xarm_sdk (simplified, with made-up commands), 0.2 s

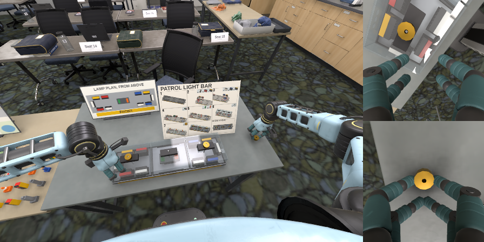R 470 -491 869, 0 0 -100, -4 100 0, 23, tips 19 -19 130, 19 20 131, -19 6 127, -19 -6 126. L 344 219 1000, -1 0 -100, -85 -53 0, 43, tips 19 30 131, 19 -30 131, -19 -30 131, -19 29 131. Base. Camera 128 -12 1531, 60 -9 -79, -15 -99 0
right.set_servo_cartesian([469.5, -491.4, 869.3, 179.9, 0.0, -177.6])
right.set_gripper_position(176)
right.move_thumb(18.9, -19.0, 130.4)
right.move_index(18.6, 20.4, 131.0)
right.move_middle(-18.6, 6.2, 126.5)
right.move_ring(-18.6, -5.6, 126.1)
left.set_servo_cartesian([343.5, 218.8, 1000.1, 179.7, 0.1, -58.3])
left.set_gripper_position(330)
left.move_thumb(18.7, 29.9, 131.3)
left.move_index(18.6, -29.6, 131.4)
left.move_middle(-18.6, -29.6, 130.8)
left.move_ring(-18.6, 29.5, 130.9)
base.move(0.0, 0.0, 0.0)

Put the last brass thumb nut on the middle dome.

right.set_servo_cartesian([463.6, -451.8, 899.3, 179.8, 0.0, -168.6])
right.set_gripper_position(66)
right.move_thumb(18.9, -4.3, 125.4)
right.move_index(18.6, -3.5, 121.7)
right.move_middle(-18.6, -1.4, 123.0)
right.move_ring(-18.6, 0.6, 122.8)
left.set_servo_cartesian([343.2, 219.0, 1000.3, 179.7, 0.1, -58.3])
left.set_gripper_position(332)
left.move_thumb(18.4, 30.3, 131.3)
left.move_index(18.6, -30.3, 130.9)
left.move_middle(-18.6, -29.6, 130.6)
left.move_ring(-18.6, 29.5, 130.7)
base.move(0.0, -0.1, 0.0)
